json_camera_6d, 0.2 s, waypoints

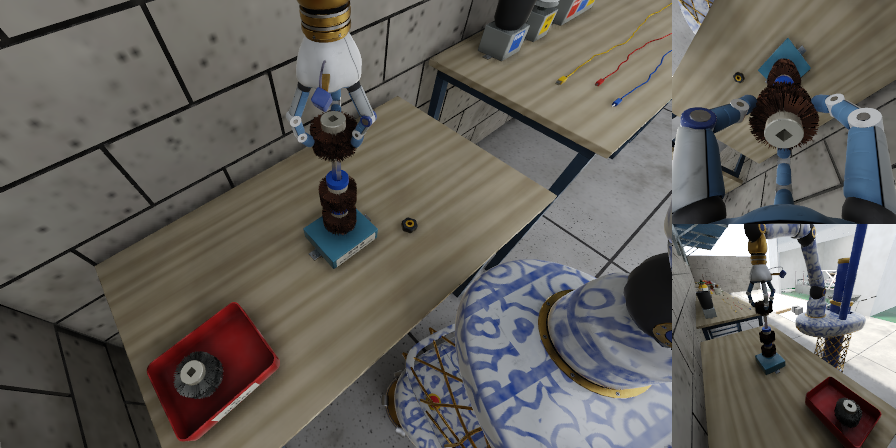R -4 -153 501, 5 56 83, -83 -44 35, 70, tips 0 -42 146, 37 22 147, -38 22 147. Base. Camera 669, -5 -55 -83
{"arm": {"position": [-0.004, -0.153, 0.501], "rotation": [-0.562, 0.703, -0.436, -0.825, -0.444, 0.349], "gripper": 0.070, "thumb": [0.000, -0.042, 0.146], "index": [0.037, 0.022, 0.147], "middle": [-0.038, 0.022, 0.147]}, "base": [0.000, 0.000, 0.000]}

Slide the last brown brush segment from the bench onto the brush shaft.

{"arm": {"position": [-0.004, -0.151, 0.504], "rotation": [-0.562, 0.703, -0.436, -0.826, -0.445, 0.348], "gripper": 0.055, "thumb": [0.000, -0.028, 0.143], "index": [0.019, 0.012, 0.142], "middle": [-0.021, 0.010, 0.142]}, "base": [0.000, 0.000, 0.000]}
